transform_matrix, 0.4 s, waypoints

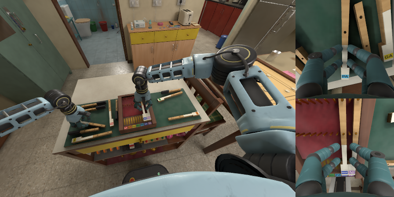R 465 -56 885, -2 0 -100, -1 -100 0, 19, tips 18 -17 131, 19 18 130, -19 18 131, -19 -18 131. L 455 296 835, 0 0 -100, -93 36 0, 7, tips 19 12 130, 19 -11 130, -19 -11 130, -19 12 130. Base. Camera 129 -14 1375, 62 -13 -78, -20 -98 0
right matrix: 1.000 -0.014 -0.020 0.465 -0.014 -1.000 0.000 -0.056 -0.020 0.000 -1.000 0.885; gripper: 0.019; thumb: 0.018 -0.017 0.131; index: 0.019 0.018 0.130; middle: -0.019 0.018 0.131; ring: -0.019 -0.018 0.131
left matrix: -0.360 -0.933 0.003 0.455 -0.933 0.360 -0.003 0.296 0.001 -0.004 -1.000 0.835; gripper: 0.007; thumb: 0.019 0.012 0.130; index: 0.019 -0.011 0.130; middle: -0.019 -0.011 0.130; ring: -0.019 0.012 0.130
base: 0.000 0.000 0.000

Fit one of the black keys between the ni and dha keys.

right matrix: 0.877 -0.481 -0.011 0.507 -0.481 -0.877 -0.007 -0.118 -0.006 0.011 -1.000 0.891; gripper: 0.015; index: 0.019 0.017 0.131; ring: -0.019 -0.017 0.131
left matrix: -0.045 -0.999 0.001 0.455 -0.999 0.045 -0.004 0.242 0.004 -0.001 -1.000 0.898; gripper: 0.000; thumb: 0.019 0.005 0.127; index: 0.019 0.001 0.125; middle: -0.019 0.001 0.125; ring: -0.019 0.000 0.125
